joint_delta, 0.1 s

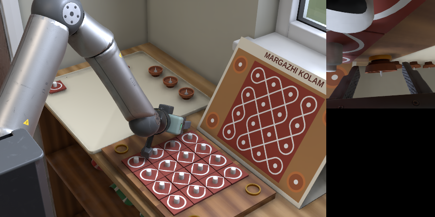R joints 60 38 -21 123 -31 -43 -154, 220 -572 48, 42 -73 -54, 87 49 0, 69. Torso joints 459. Camera -678 102 851, 68 -48 -56, -58 -82 0

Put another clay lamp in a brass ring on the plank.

R494479500496491528513500
